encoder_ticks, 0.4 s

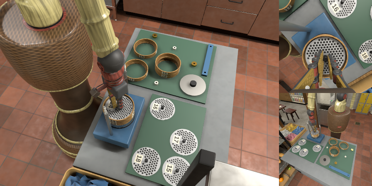R joints 55 27 25 110 1 17 -87, 305 -383 152, 0 0 -100, 52 -85 0, 11. Torso joints 430. Base. Camera 329 -854 959, 7 54 -84, 99 -14 0
2670,2358,2333,3305,2060,2242,1058,11,430,0,0,2048

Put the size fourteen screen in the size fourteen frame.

2667,2368,2339,3301,2046,2227,1074,36,430,0,0,2048
